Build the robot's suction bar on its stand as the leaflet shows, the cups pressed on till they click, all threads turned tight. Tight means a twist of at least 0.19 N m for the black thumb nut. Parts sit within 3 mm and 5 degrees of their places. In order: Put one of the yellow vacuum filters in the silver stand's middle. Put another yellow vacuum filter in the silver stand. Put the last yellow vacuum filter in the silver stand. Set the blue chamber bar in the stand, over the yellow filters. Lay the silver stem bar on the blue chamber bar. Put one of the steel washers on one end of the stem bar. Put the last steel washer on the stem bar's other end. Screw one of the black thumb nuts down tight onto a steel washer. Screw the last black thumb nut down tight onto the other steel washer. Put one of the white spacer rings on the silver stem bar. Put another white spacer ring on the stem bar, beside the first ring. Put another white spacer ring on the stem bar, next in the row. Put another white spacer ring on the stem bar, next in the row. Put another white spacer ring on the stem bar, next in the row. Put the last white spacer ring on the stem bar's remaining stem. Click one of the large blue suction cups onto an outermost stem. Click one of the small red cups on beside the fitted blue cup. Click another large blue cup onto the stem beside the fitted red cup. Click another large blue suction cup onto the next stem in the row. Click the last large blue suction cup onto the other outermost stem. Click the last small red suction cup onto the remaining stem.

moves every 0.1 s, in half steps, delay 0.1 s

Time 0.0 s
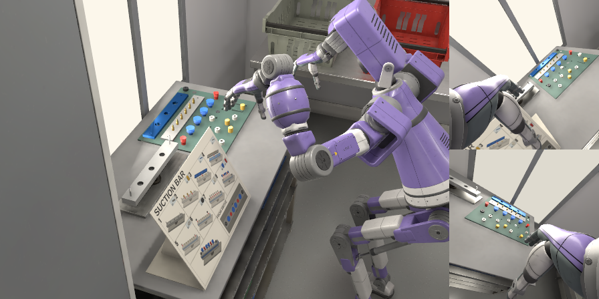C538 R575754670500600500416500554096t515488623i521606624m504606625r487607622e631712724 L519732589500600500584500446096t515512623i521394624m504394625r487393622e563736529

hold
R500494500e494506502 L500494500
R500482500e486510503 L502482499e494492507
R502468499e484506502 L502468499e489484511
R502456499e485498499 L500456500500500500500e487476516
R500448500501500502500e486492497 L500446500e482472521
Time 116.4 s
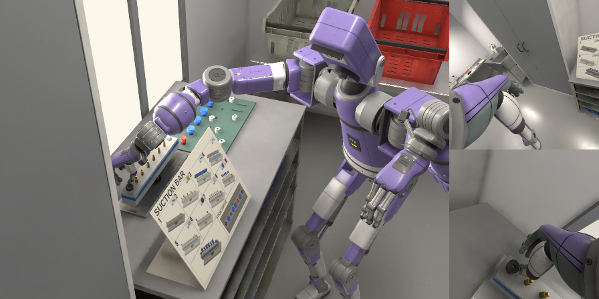C538 R421787566499600500402499521022t512531623i524568625m506568624r490541558e496724616 L592705456500600500579500562096t515512623i521394624m504394625r487393622e653718475

R508502475t505492501
R498502473t507494501
R491500476t508499501
R483500483t508503500
R477500491t505506500
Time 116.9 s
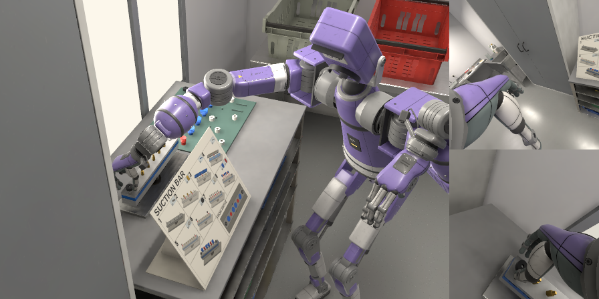C538 R421787561500600500402500521035t516517625i524568625m506568624r490541560e496724611 L592705456500600500579500562096t515512623i521394624m504394625r487393622e653718475

R476500502t502507499
R476500509t499508499
R480502519t497507499
R488500526t495506499
R500500531t493505499
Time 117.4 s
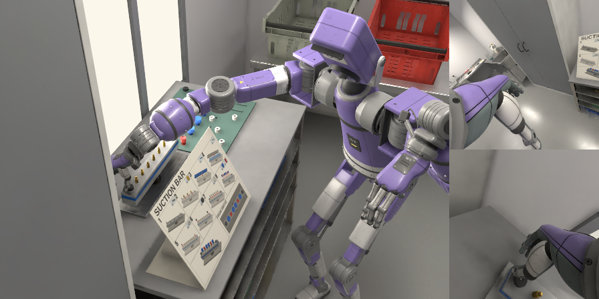C538 R416787562500600500402500521028t524525625i524568625m506568624r490541560e498727604 L592705456500600500579500562096t515512623i521394624m504394625r487393622e653718475

R513500528t491502499
R524502516t491497500
R528502503t493494501
R525502492t496493501
R521502485t499491502
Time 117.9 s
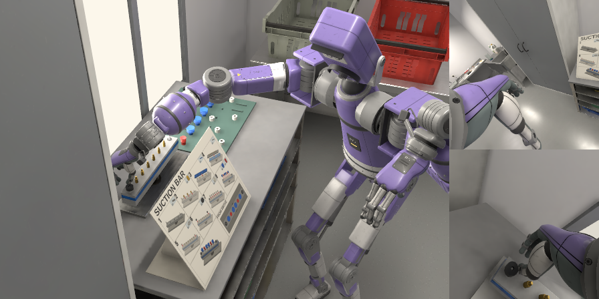C538 R420787567499600500402499521020t512532622i524568625m506568624r490541560e496724615 L592705456500600500579500562096t515512623i521394624m504394625r487393622e653718475

R515500480t501491502
R508500475t504492502
R498500476t506494501
R489500478t508498501
R483500483t508502500
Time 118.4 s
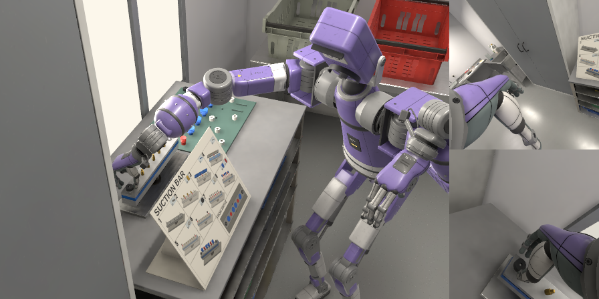C538 R422787562500600500402500521034t510518625i524568625m506568624r490541560e496725613 L592705456500600500579500562096t515512623i521394624m504394625r487393622e653718475

R480500491t508506500
R474500500t506509499
R474500509t503511499
R477500519t500512498
R485500528t497511498
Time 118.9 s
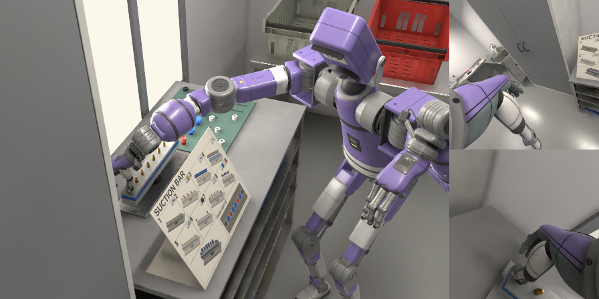C538 R417787561500600500402500521032t522521625i524568625m506568624r490541560e498727604 L592705456500600500579500562096t515512623i521394624m504394625r487393622e653718475

R498500533t494508499
R513500528t492503500e487482553
R523502515t491498501
R525502502t494496501
R525502492t496492501
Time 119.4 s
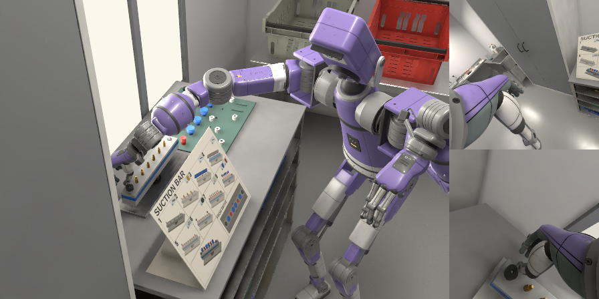C538 R418787567500600500402500521018t515535622i524568625m506568624r490541560e496725613 L592705456500600500579500562096t515512623i521394624m504394625r487393622e652718475

R519500489t499491501
R512500490t501490502
Rt504491502
Rt505493501
Rt506495501
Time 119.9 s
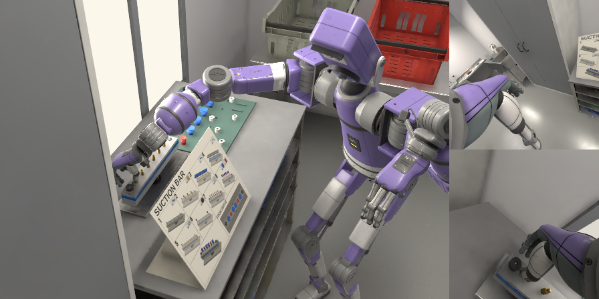C538 R422787565500600500402500521028t510525624i524568625m506568624r490541560e496724616 L592705456500600500579500562096t515512623i521394624m504394625r487393622e652718475

Rt506497501
Rt506499501
Rt506501500
R501500489t506503500
R503500482t505505499
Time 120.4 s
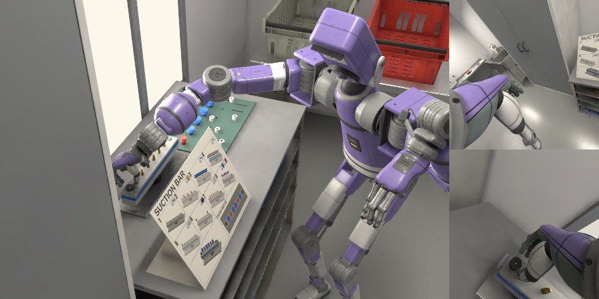C538 R422787565500600500402500521033t515519625i524568625m506568624r490541560e496724616 L592705456500600500579500562096t515512623i521394624m504394625r487393622e652718475

R498500478t504506499
R489500481t503507499
R482500484t503508499
R478500492t502509499
R474500500t500509499
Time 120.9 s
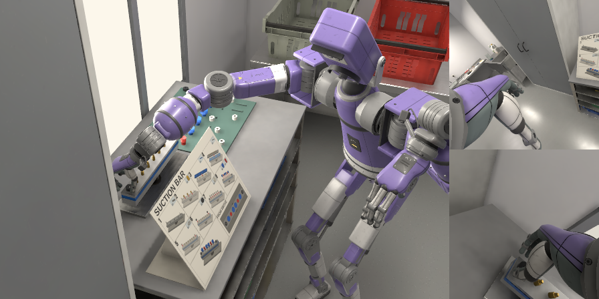C538 R420788560500600500402500521032t519521625i524568625m506568624r490541560e497725609 L592705456500600500579500562096t515512623i521394624m504394625r487393622e652718475

R472500507t498509499
R477500519t497509498
R485500528t495507498
R497500531t494503499
R510500528t493498500
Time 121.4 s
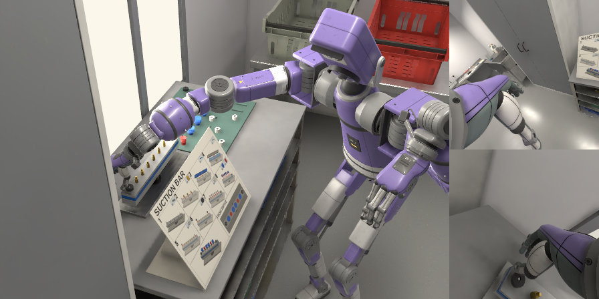C538 R416788563500600500402500521020t519533623i524568625m506568624r490541560e498727605 L592705456500600500579500562096t515512623i521394624m504394625r487393622e652718475

R518500516t495496501
R524502504t496494501
R523500494t499494501
R524502488t501492502e498488507
R516500482t503491502
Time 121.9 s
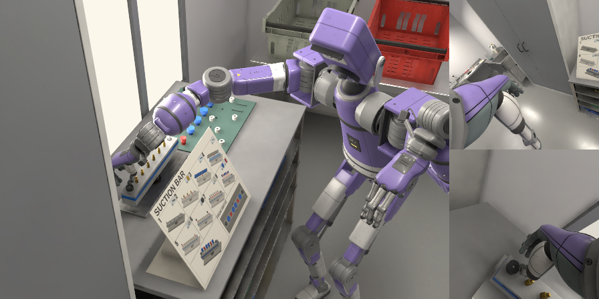C538 R420788566500600500402500521021t511532622i524568625m506568624r490541560e496725615 L592705456500600500579500562096t515512623i521394624m504394625r487393622e652718475

R509500477t504491502
R500502474t506493502
R491500476t508497501
R483500480t508501500
R478500489t506505500
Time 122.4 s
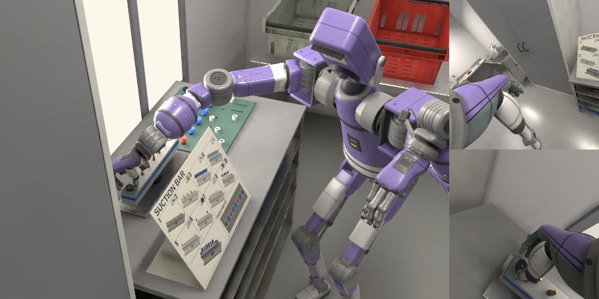C538 R421788561500600500402500521035t514517625i524568625m506568624r490541560e496724611 L592705456500600500579500562096t515512623i521394624m504394625r487393622e653718475

R476500499t504508499
R475500508t501509499
R478500518t499509499
R485500528t496509499
R496500532t494508499
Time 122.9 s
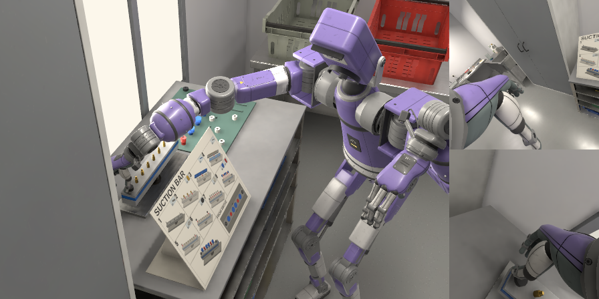C538 R416788561500600500402500521029t524524625i524568625m506568624r490541560e498727604 L592705456500600500579500562096t515512623i521394624m504394625r487393622e653718475

R510502531t491504499
R522502518t491499500
R527502504t492495500
R525500492t496494501
R523502486t498491501
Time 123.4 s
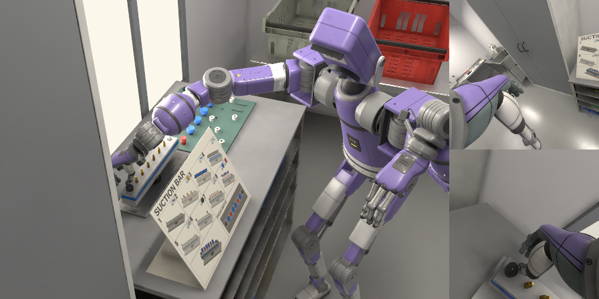C538 R419788566499600500402499521019t512534622i524568625m506568624r490541560e496725614 L592705456500600500579500562096t515512623i521394624m504394625r487393622e652718475

R517502483t501489502
R511502478t503490502
R500500474t505493502
R491498476t507496501
R483500483t509500500
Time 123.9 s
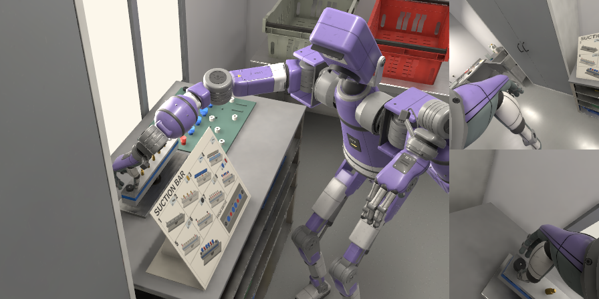C538 R422788562500600500402500521033t510519625i524568625m506568624r490541560e496725613 L592705456500600500579500562096t515512623i521394624m504394625r487393622e652718475

R478500489t508504500
R476500499t506508499
R475500508t503510499
R478500518t500512499
R483500527t498512499
